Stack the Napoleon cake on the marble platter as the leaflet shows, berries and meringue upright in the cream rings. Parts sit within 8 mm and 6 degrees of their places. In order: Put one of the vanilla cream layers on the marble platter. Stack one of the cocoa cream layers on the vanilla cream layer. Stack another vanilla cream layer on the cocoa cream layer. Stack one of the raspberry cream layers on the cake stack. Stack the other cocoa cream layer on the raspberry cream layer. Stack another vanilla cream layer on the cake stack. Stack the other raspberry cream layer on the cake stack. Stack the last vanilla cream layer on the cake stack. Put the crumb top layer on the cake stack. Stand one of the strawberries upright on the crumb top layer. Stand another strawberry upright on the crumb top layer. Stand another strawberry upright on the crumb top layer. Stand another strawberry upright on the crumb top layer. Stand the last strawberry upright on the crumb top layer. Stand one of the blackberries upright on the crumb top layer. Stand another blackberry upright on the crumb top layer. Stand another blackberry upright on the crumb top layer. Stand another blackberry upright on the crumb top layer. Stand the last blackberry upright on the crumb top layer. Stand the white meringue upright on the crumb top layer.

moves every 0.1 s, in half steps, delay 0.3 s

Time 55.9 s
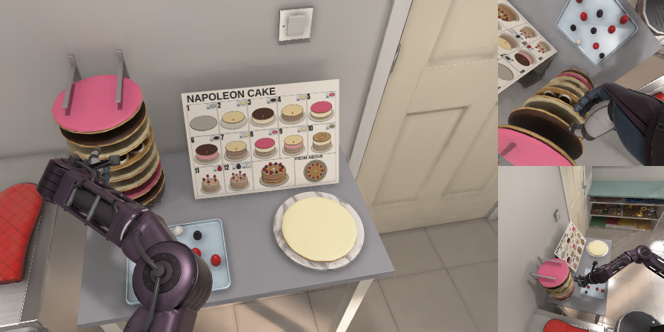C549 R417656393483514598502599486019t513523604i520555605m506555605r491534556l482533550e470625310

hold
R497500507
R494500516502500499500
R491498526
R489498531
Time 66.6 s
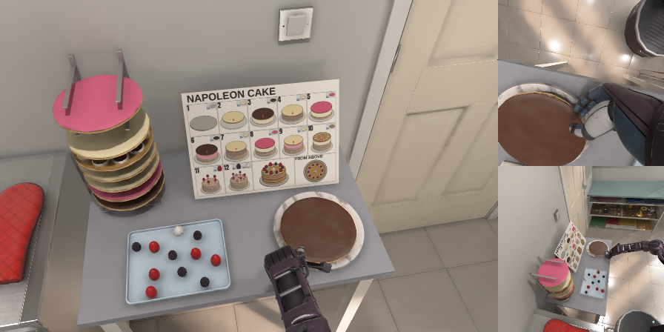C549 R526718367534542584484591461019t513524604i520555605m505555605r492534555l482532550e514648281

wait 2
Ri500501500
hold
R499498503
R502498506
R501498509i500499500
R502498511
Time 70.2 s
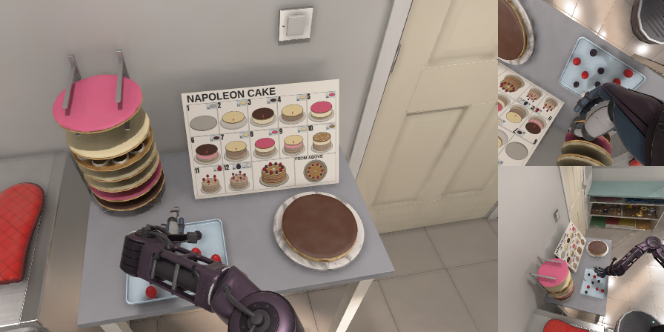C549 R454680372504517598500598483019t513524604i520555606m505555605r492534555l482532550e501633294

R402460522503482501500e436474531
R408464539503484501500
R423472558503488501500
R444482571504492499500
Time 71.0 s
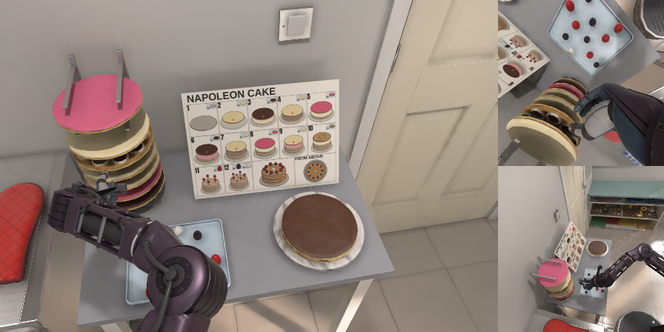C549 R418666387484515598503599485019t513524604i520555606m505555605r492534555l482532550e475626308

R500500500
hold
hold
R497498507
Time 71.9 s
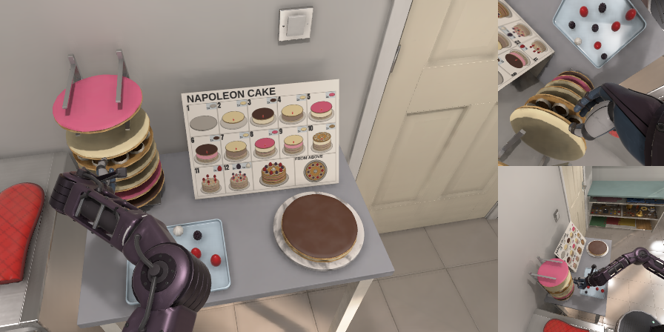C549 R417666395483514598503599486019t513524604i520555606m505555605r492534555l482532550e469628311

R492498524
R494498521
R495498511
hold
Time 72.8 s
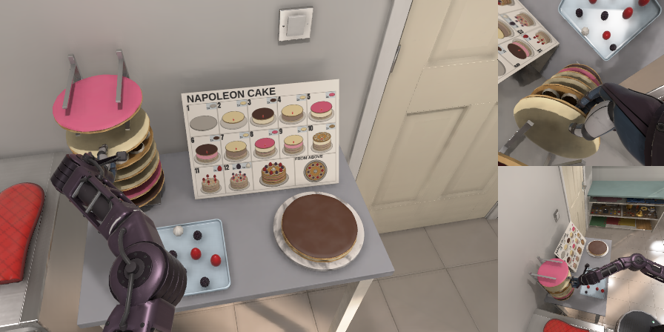C549 R415666404483514598503599487018t513524604i520555606m505555605r492534555l482532550e460632313

R499498498t500504500i500498499m500495500
Rt500502499i499497499m500499499
Rt500506497i499495498m500498498r500500499l500501499
Rt501510496i498492497m500496497r500500497l500500498
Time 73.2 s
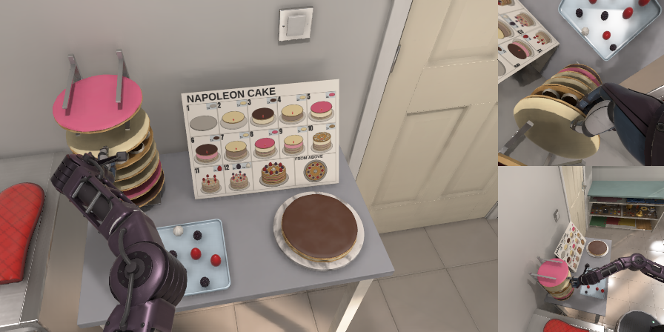C549 R415666404483514598503599487008t513529605i520549606m505549606r492534555l482532550e460632313

R498498497t501511497
R500498486503500501500t501510497r500500498l501500498
R502498474506500501500i499493498r500500498l501501498
R506496458508500502500r499500498e541480489
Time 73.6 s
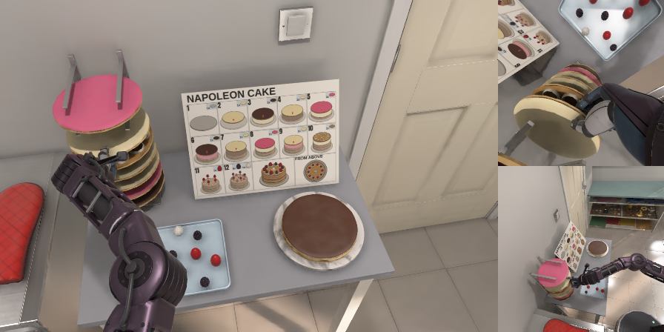C549 R415666405483514598503599487005t513530604i520547605m506548605r492534553l482533549e460632313

R508490444511500502500r499500498l500500498
R511478433514500503500
R512466427518500502500r500500498l500500498
R512460425521500503500
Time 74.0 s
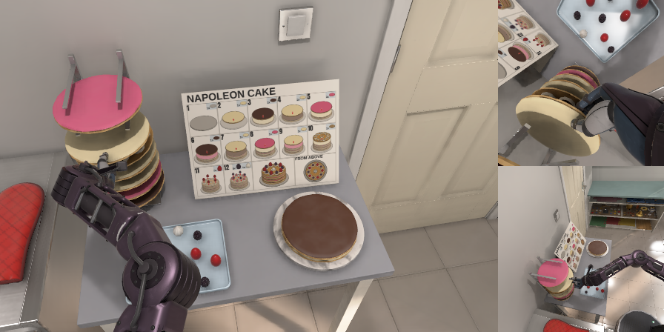C549 R416665399483509598502600491005t513530604i520548606m506548605r492534551l483533546e465630312

R510460421519500504500
R511466416517500503500r500501498l500501499
R514472409511500502500
R521482402506502501500
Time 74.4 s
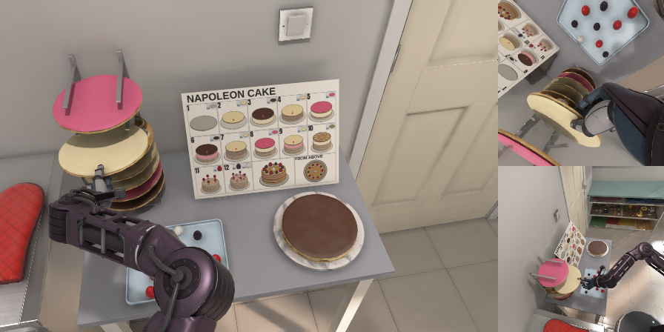C549 R419659384483496598500600504005t513530604i520547606m506548604r492534549l482533544e477625307

R528492402502504499500
R543508423502508499500e540490471
R560520453502512499500e541488468
R578534484500518500500e542504469
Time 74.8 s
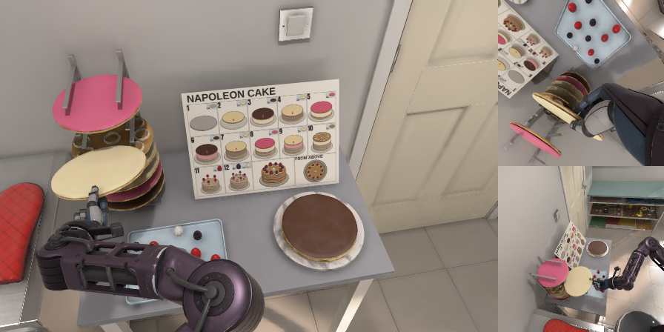C549 R423654362484490598498599510006t513528605i520546606m506548604r492535547l482534544e490622300

R592542501500522500500e548524471
R598548509502524499500i499495498m499497500r500501499l500501499e550538471
R598548509502524499500e549540469
R598548509502524499500e544538468
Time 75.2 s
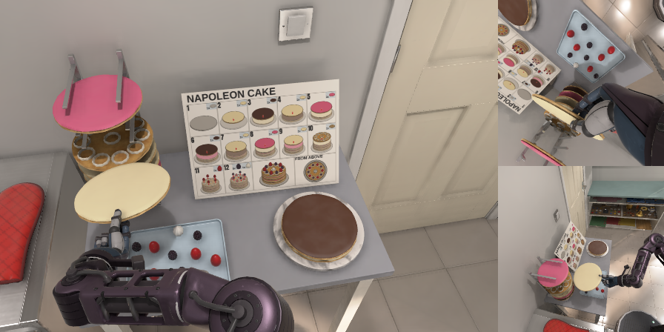C549 R436659356493490599499599510006t513528605i520546606m506548604r492535547l482534543e496621295

R598548509500524500500
R598548509500524500500
R598548509502524499500
R598548509502524499500
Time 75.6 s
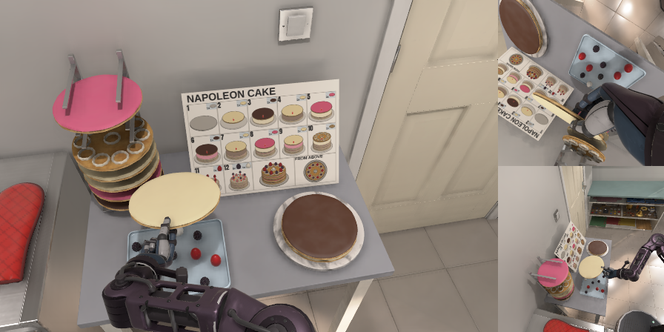C549 R458670359510490599501599510006t513529605i520547605m505549605r492536547l482535543e506629288

R598548509500522500500
R597546508500522500500
R597546508502520499500
R599548508502518499500
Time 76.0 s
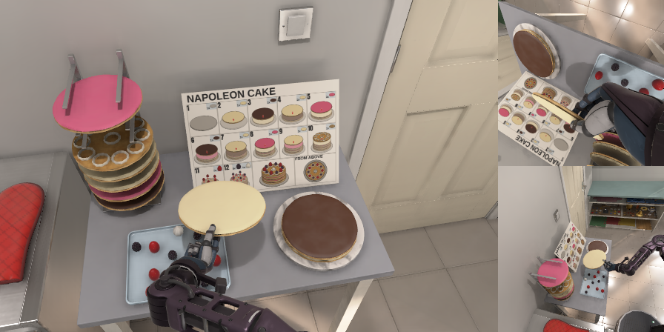C549 R479680361526490596503599510006t513529605i520547605m505549605r492536547l482535543e513636282

R598548509503514501500
R599546508503512501500
R597544508500510500500
R590542509500510500500
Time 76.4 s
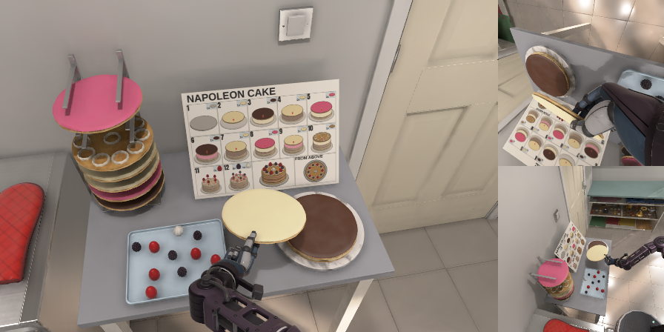C549 R500691363539490592504599509006t513529605i520547605m505549605r492536547l482535543e517642276

R580538509500508500500
R557526506502506499500
R534516501t502512496
R514506500
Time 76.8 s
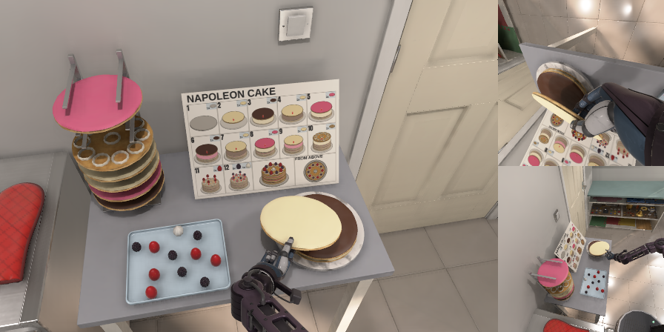C549 R520700365546490588505599509007t513529605i520547605m505549605r492536547l482535543e519647273

hold
hold
hold
hold
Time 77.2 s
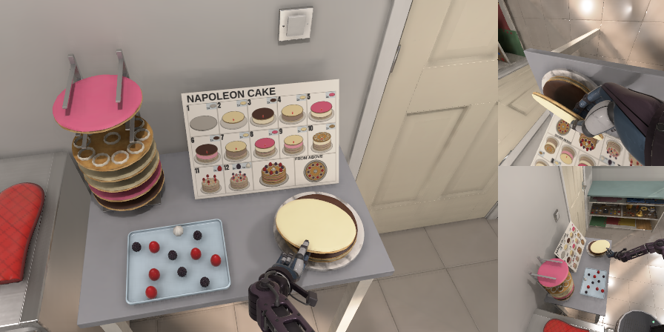C549 R528704365547489588505599509006t513529605i521547605m505549605r492536547l482535543e519649273

R496496498
R494494499
hold
hold
hold
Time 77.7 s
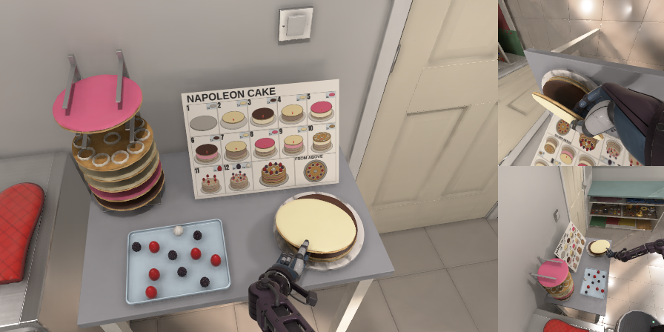C549 R527704365547489588505599509006t513529605i521547605m505549605r492536547l482535543e519649273

R497504499502504499500
R497512499500506500500
R497518499495506503500
R499520498489504505500
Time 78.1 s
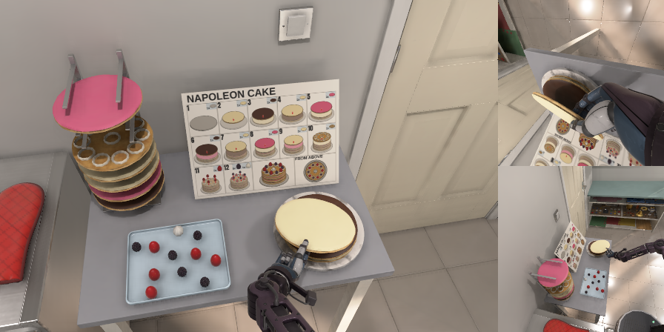C549 R527703365547489588505599509006t513529605i521547605m505549605r492536547l482535543e519649273

R499526498481502511500
R500530500474500515500e493496512
R500530500471500517500e491498518
R498530501471500517500e489498517
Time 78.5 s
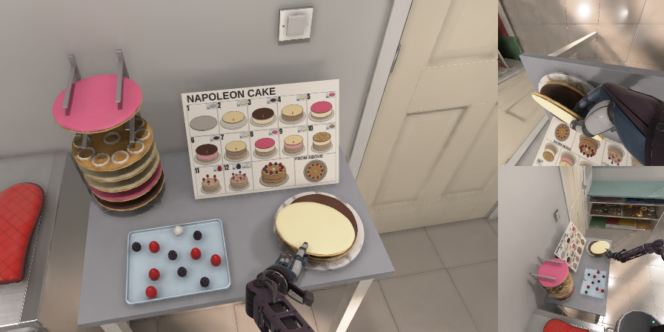C549 R527707365551494586503600505006t513529604i521547605m505548605r492536547l482535543e517650275

R498528501472500516500i498493498m500495498e487500521
R498524501474500515500
R498516501481500511500
R498508501488500508500t501506499i499493498m500496498
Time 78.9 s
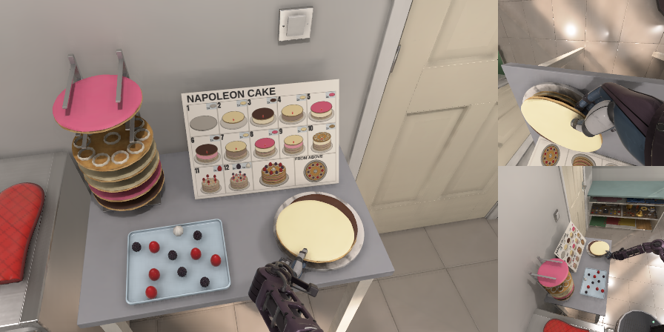C549 R527715365550517585492599486005t513531604i521548606m505549606r492536547l482535543e516649278

R497502499493500504500t500502499i500498499m500498499
Rt500498500i500501500m500501500
Rt500496500i499503500m500503500
Rt500495500i500504499m500505499
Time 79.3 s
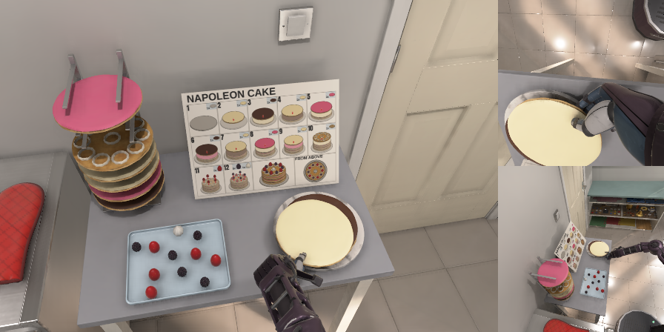C549 R527719366548533581483594472004t514532604i521549607m505550606r492536547l482535543e513649282

Rt500493501i499506499m500505499r500500501l500499503
Rt499496501i499504499m500503499r500499505
Ri499501500r500499504l501498505
R498500497t499499500i500499500m500499500r500499506l500500503
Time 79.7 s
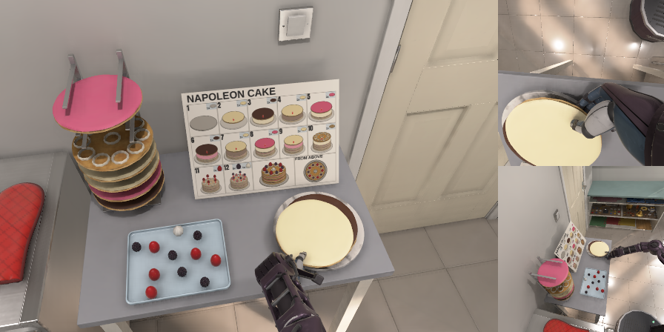C549 R527719366547534581483594471011t514529603i520552606m505553606r492536547l482535543e513648282

R494500487l500500502
R488498479r500499504l500500501
R485494474500498500500r500500502l500500501
R484492477500494500500l501499502
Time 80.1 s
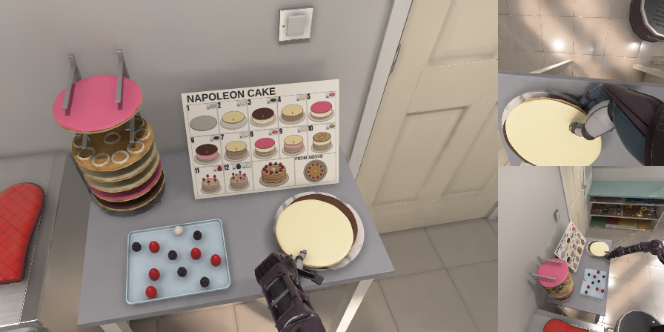C549 R527719366548534581483594471018t513524604i520555606m505556605r492534552l482533547e513648282

R486488483500488500500
R487484492500482500500e513498477
R492482498500484500500e511500481
R496486501500486500500e506500491
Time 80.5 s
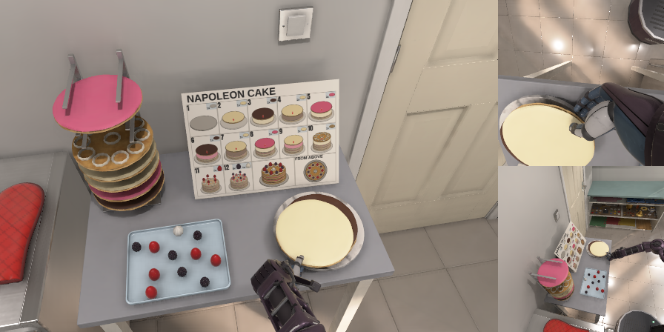C549 R525719362546534582483594471018t512524604i520555606m505555605r492534555l482533549e516648278

R503490512e500500500
R509494525
R512498528
R511498524
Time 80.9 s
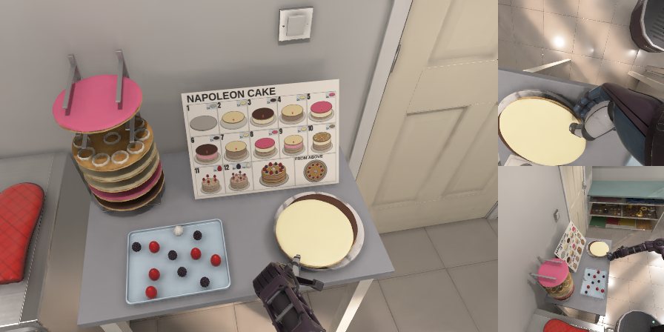C549 R523716361536534587487594469018t512524604i520555606m505555605r492534556l482533550e518647275

R506498513
hold
hold
hold
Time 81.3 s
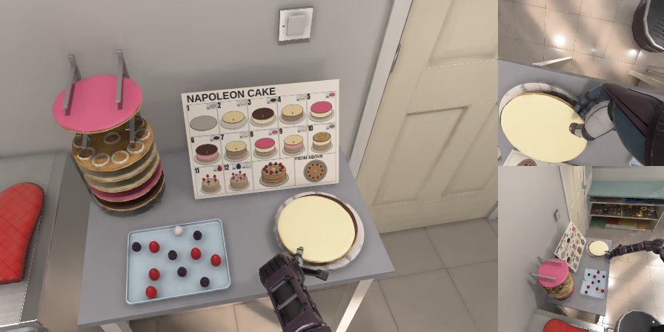C549 R526715366536534587487594469018t512524604i520555606m505555605r492534556l482533550e515648279

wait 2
R499502498
hold
R499500498
hold
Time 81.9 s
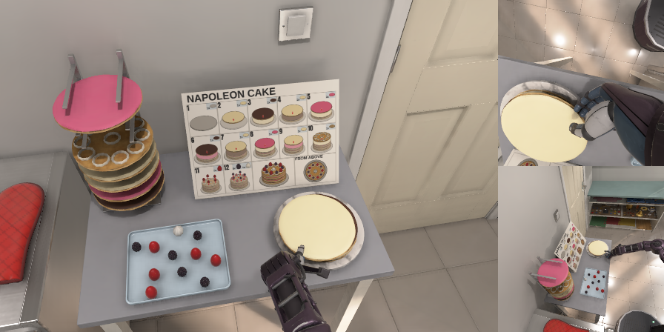C549 R526715367536534587487594469018t512524604i520555606m505555605r492534556l482533550e515648279

hold
R487498502
R476498507
R463498517
R461498524
R469498526
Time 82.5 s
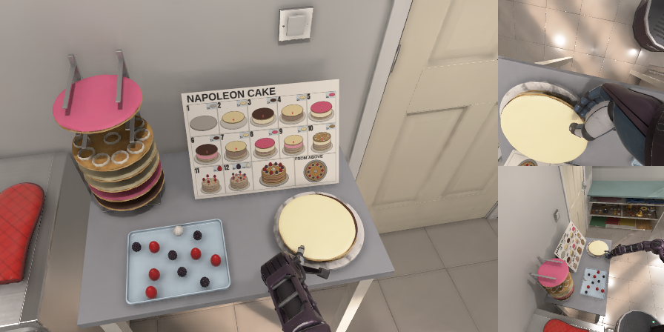C549 R525716367536534587487594469018t512524604i520555606m505555605r492534556l482533550e515648279

R486498522
R502498518
R512498514
R510498508
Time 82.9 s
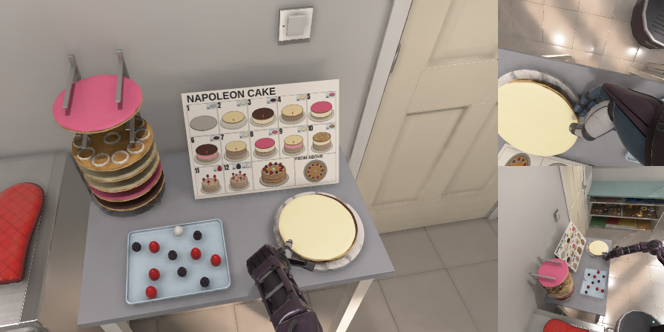C549 R519716371536534587487594469018t512524604i520555606m505555605r492534556l482533550e512648284

R500496500
R490492492
R483488485503500498500
R483482482507504496500
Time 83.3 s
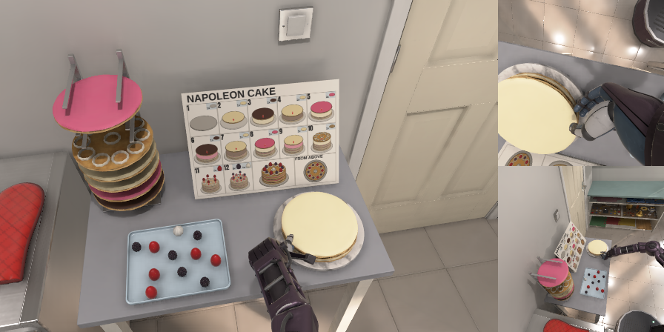C549 R520716375536534587487594469018t512524604i520555606m505555605r492534556l482533550e510649286

R483474485512508492500
R483466489518512491500
R480460492521512491500
R467458493516506494500
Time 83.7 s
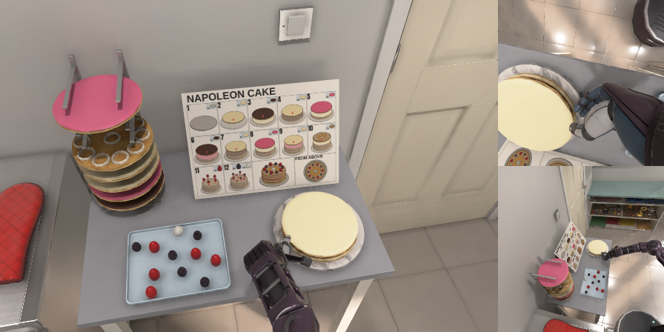C549 R518714373537532587488595471018t512524604i520555606m505555605r492534556l482533550e512648284

R452456496509498496500e503482498
R432450499503490498500e497474502
R415442502502484499500e494470506
R405440501500480500500e491474511
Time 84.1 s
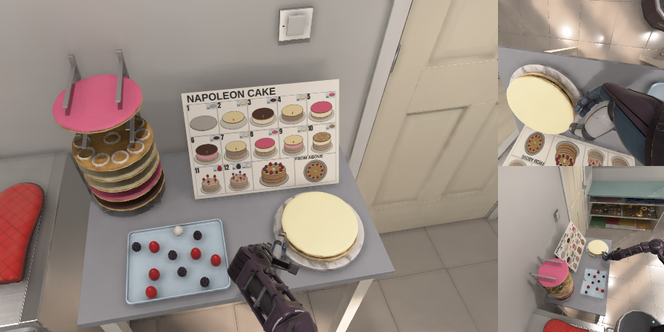C549 R513705371544519588492598483018t512524604i520555606m505555605r492534556l482533550e513645282

R401436503500480500500e485472517
R401438503500480500500e482468519
R403438502500480500500
R403438502500480500500
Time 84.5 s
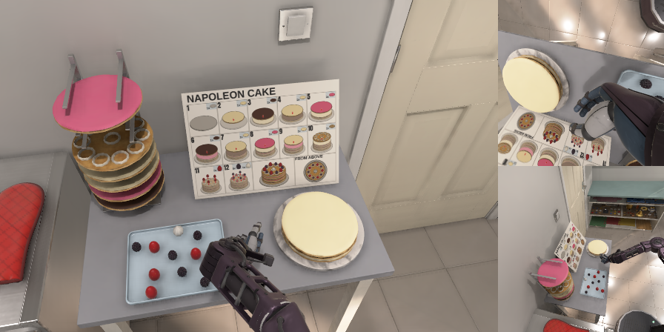C549 R498695371536517592494598484018t512524604i520555606m505555605r492534556l482533550e512641283

R403438502500482500500
R401436503500480500500
R403436502500480500500
R403436502500480500500
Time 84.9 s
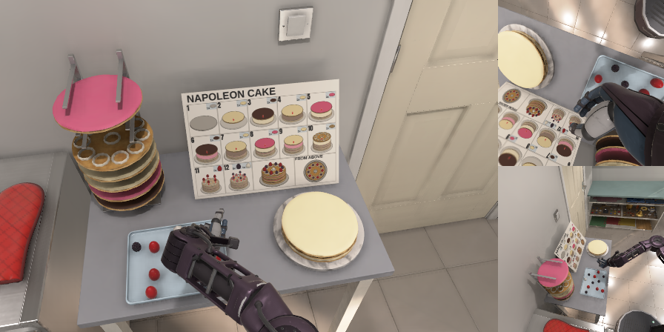C549 R478682372523518596496598483018t512524604i520555606m505555605r492534556l482533550e508634288

R403436502500480500500e455458526
R403438502502480499500
R403438502502482499500
R401436503500480500500
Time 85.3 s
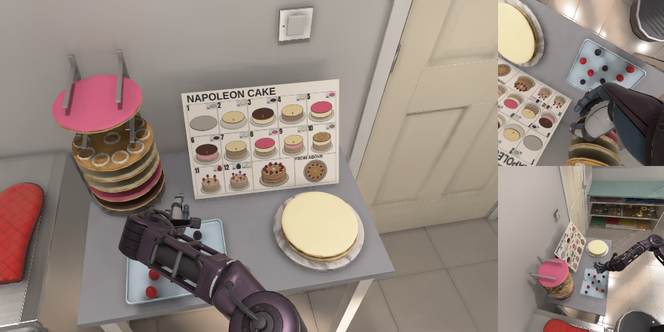C549 R457669373509518598498598482018t512524604i520555606m505555605r492534556l482533550e500628294

R403438507500480500500
R409444522503482501500
R413450543503484501500
R431464563504488502500
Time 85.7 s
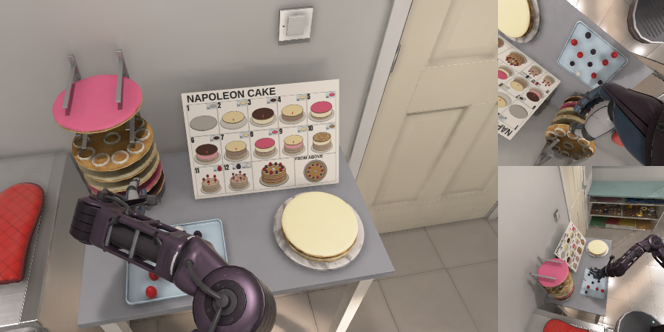C549 R437657375496518598501598483018t512524604i520555606m505555605r492534556l482533550e490620299

R454480572506494501500
R475490560e452508518
R489496538e469506511
R497498517503500501500e489504505
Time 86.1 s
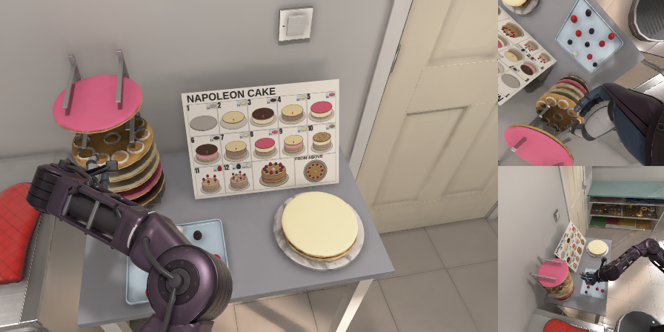C549 R420647383485516597503599484018t512524604i520555606m505555605r492534556l482533550e476617305

Re498502501
hold
R499500498
R498500501
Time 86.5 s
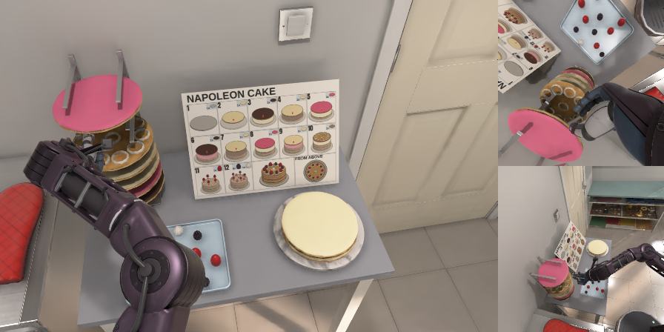C549 R417645392484514598502599486018t512524604i520555606m505555605r492534556l482533550e468618308

R496500508
R494498516
R492498527
R491498533
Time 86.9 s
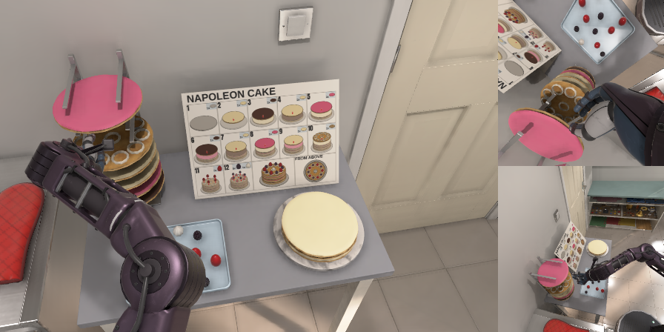C549 R417646393484514598502599486018t512524604i520555606m505555605r492534556l482533550e468618308

R492498534
R492498532
R493496526
R494498521
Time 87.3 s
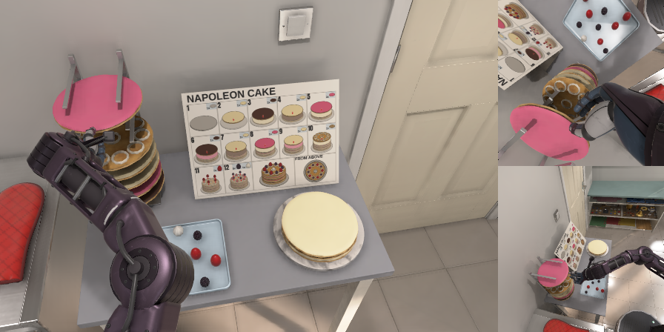C549 R416646398484514598502599486018t512524604i520555606m505555605r492534556l482533550e463620310

R495500511
hold
hold
Rt500504500i500494500m500495500
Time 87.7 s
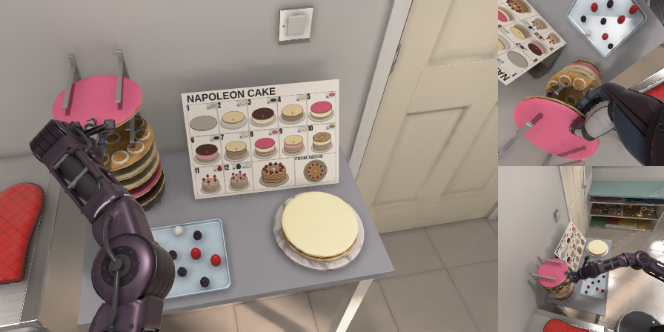C549 R415645404484514598502599486018t512524604i520555606m505555605r492534556l482533550e457623311

hold
Ri500494500m500495500
Rt500504501i500494500m500494500
Ri500496500m500494500
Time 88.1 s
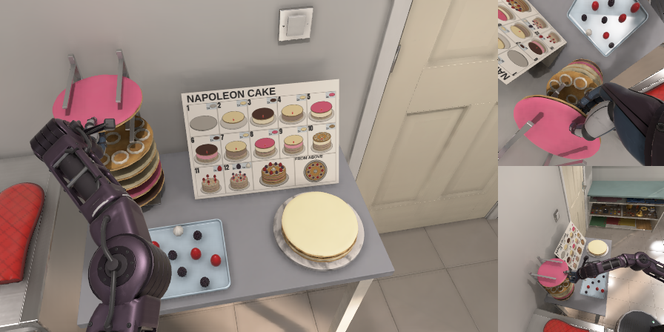C549 R415646405484514598502599486014t512526604i520552606m505552606r492534556l482533550e456623312

Rt500501500m500499499
Rt501506498i499496498m500498498r500500499
Rt501510496i499494497m499496497r500500497l500500498
Rt501511496i498493497m499495497
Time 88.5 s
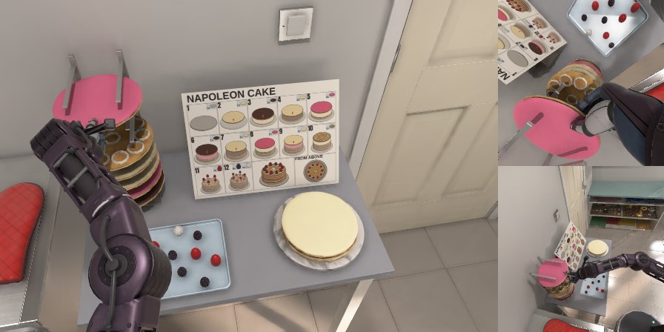C549 R415646405484514598502599486007t512528605i520548606m506548606r492534556l482533550e456623312

R499496488503500501500l501500498
R502496474506500501500m500495498r500500498l501500498
R507494457508500502500t501509497r500500498
R510492443510500501500r500500498l500500498
R511480433516498502500e564466474
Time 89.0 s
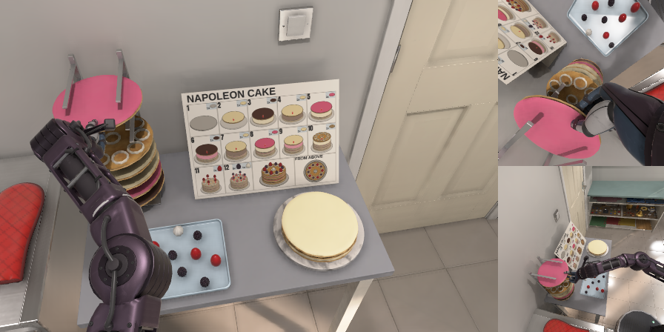C549 R415646404484513598502599487005t512530604i520547606m505547605r492534553l482533548e457623311

R510468428518498502500i499494498r500500498l500500498e564466469
R509462424519500504500e560470467
R511460423519500504500m500497499r500500498l500501498
R512464417517500503500
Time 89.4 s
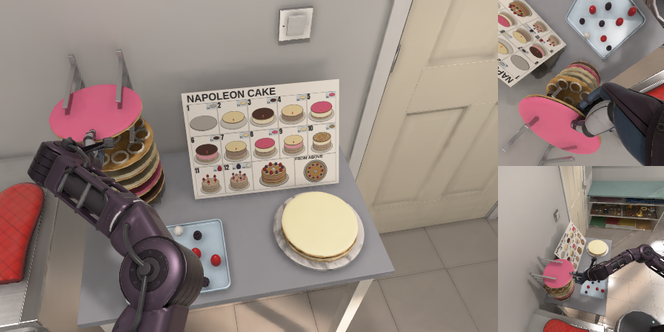C549 R417643394483505598501600495005t512529604i520547605m505547605r492534551l483533546e469618308

R513472412511500502500
R518482404i499495498r499501499l500501499
R525492404502502499500
R540508420502508499500
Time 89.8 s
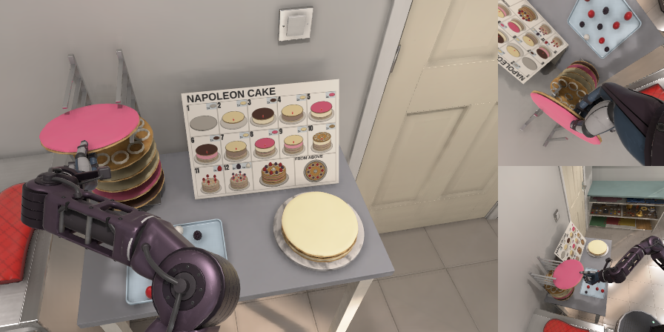C549 R419636378483492598499600508005t513528605i520546605m505546605r492534549l482534544e481613301

R554524447502512499500e542494465
R569542478500516500500i499496499r500501499l500501500e541500468
R581554499500520500500e544520476
R588558509500522500500e545538482
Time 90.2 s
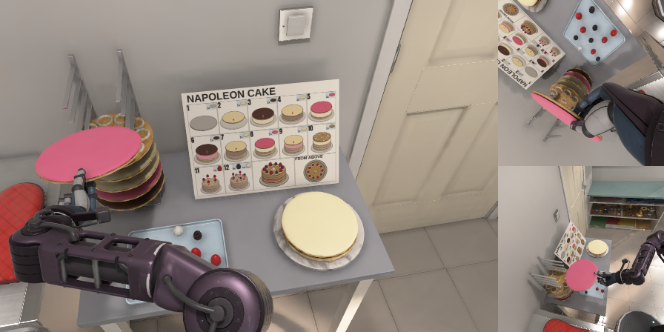C549 R425635359485490598499599510006t512528605i520546605m505547605r491535548l482535543e491611293

R592560511500522500500e545546482
R590558509502522499500e544546480
R589560508502522499500e542546479
R588560506500520500500e538546477
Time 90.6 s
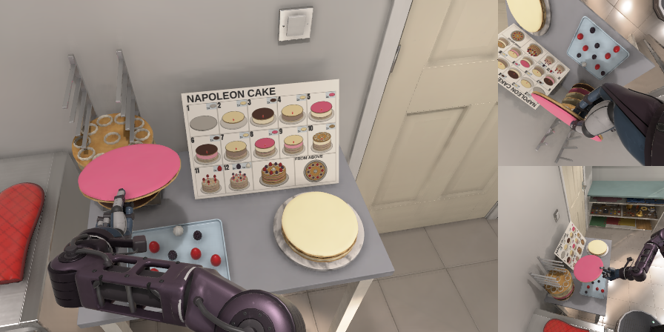C549 R444647358499490599500599510006t512528605i520547606m505547605r491535547l482535543e502616287

R588560509500520500500e535546477
R590560509502522499500e534550475
R589558508502522499500
R589560508502522499500
